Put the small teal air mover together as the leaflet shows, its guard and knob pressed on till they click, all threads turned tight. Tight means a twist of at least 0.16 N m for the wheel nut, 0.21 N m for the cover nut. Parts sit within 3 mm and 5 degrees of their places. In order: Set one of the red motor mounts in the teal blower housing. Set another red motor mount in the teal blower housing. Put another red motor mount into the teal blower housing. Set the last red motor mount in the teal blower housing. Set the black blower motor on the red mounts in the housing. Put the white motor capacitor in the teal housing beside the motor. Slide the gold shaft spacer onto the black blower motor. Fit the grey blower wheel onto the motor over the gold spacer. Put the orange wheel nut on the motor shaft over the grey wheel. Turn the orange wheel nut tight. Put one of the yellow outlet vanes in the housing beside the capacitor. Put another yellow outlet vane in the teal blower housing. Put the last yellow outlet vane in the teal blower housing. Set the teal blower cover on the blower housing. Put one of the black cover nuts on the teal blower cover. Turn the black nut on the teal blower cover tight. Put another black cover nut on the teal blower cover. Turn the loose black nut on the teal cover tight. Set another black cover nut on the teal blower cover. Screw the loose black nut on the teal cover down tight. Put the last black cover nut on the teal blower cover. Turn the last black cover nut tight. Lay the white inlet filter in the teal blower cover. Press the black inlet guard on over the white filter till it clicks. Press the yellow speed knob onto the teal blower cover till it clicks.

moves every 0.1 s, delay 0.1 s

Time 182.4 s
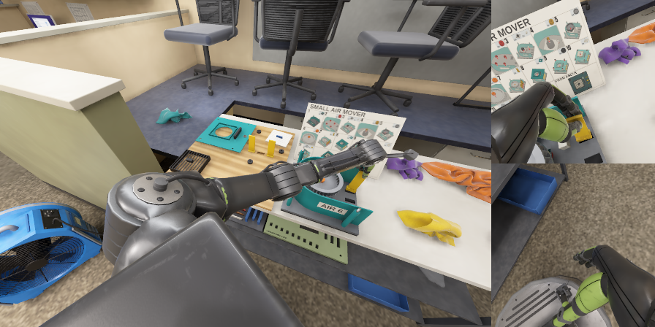C547 R562732200467569564583554485096t515488623i521606624m504606625r487607622l472604602e521622156 L617632362530595487466497406002t515463624i523447626m506445625r490458556l478458551e522591320 E550547

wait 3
L498498501
L497498501
hold
Lt501491497i499507497m500505497r500499500
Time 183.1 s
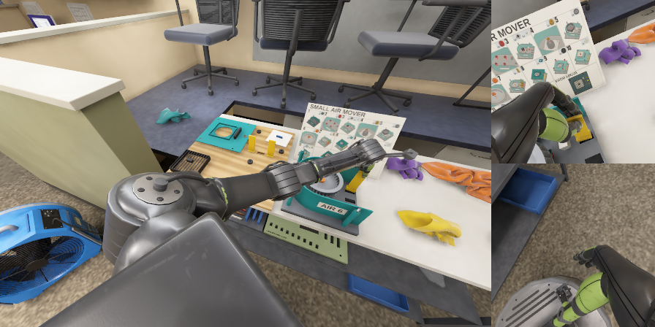C547 R562732200467569564583553485096t515488623i521606624m504606625r487607622l472604602e521622156 L617632362530595487466497406002t515463624i523447626m506445625r490458556l478458551e522591320 E550547

hold
hold
L498499499501498499500
L497499497502496497500
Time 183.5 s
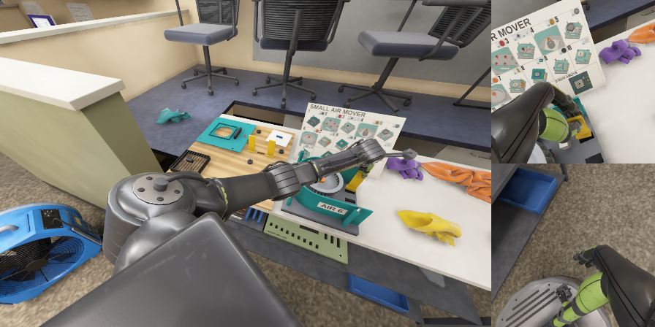C547 R562732200467569564583553485096t515488623i521606624m504606625r487607622l472604602e522622156 L617632362530595486466497406002t514463624i524448625m506445625r490457556l478458551e521591320 E550547

L497500496502495497500
L497501497502495498500
L498502497502496498500
L499502498
